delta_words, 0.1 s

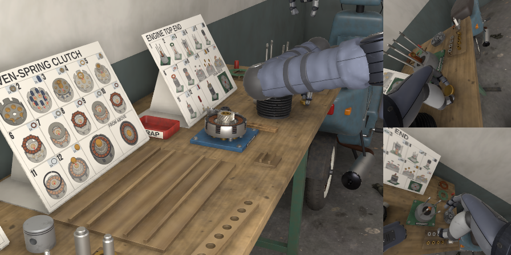R 374 239 1626, 0 100 0, -70 0 71, 54, tips 15 12 125, 24 81 126, 6 82 125, -10 40 66, -22 39 59. L 379 510 1515, 0 100 2, 9 2 -100, 14, tips 15 -27 124, 16 -68 125, 7 -44 67, -10 -40 59, -21 -40 54. Base. Camera 532, 0 37 93, 100 0 0

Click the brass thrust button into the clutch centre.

R right 0t500500500i500500500m500500500r500500499l500500500 L left 3 up 29 near 2 tipaway 0 close 14t502481494i502519494m500500497r500499498l500500499 B500500500
